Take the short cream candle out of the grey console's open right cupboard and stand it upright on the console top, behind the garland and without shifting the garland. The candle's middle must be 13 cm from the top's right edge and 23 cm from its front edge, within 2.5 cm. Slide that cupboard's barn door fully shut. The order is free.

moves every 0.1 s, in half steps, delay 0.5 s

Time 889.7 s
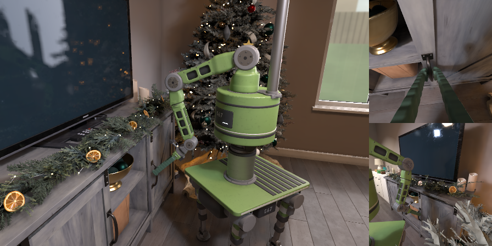C519 R456715631431571518525500597023e489563624

R511488496
R524476494
R538462490500500500534
R544452488
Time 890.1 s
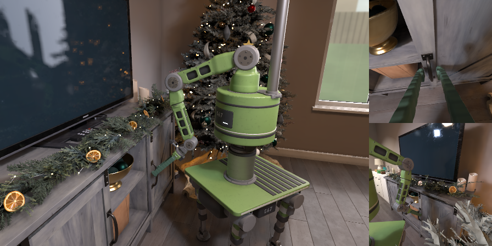C519 R456715630431571518525500597044e489563624

R547450488
R540458490
R531470492
R517482496
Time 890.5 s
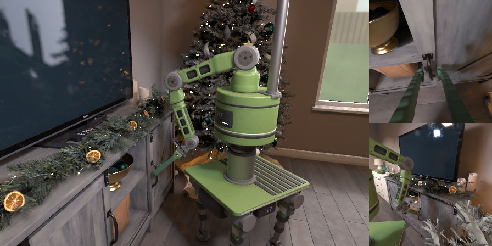C519 R460710629432571518525500597057e488560624

hold
hold
hold
hold
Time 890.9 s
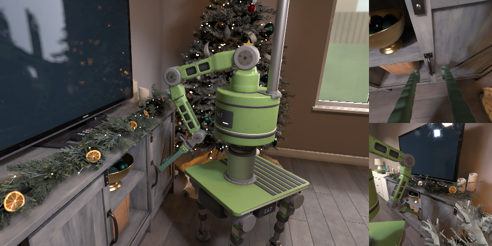C519 R469701627432571518525500597080e487555626

hold
hold
hold
hold
